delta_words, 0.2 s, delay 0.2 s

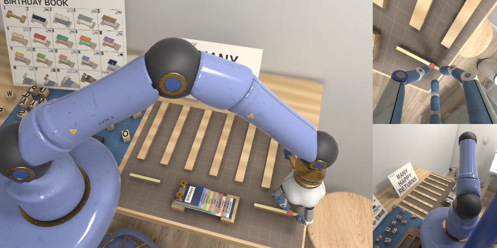R 207 849 397, 0 100 0, 96 0 -30, 27, tips 0 -22 147, 18 11 146, -19 11 146. Base. Camera 896, -6 78 62, 100 7 0

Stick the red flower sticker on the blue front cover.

R left 8 down 15 away 5 tipaway 0 close 1t500500499i500500500m500500500
